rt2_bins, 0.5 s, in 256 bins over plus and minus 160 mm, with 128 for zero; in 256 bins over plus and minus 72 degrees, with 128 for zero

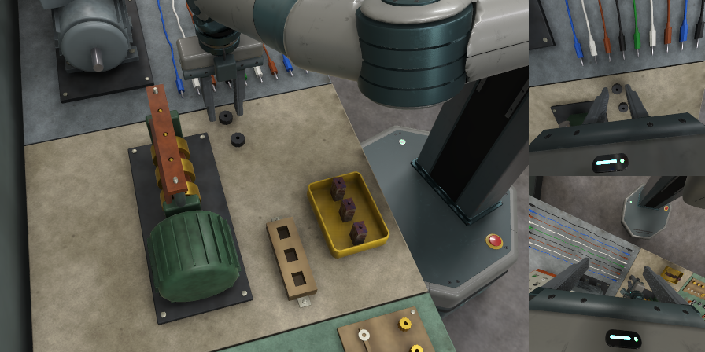R 323 -301 399, 0 0 -100, 0 100 0, 128. L 545 -165 29, 0 1 -100, -96 28 0, 39. Camera 809 380 763, -29 -45 -85, -85 52 2

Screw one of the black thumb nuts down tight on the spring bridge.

0 128 128 128 128 128 128 0 128 128 122 128 128 128 177
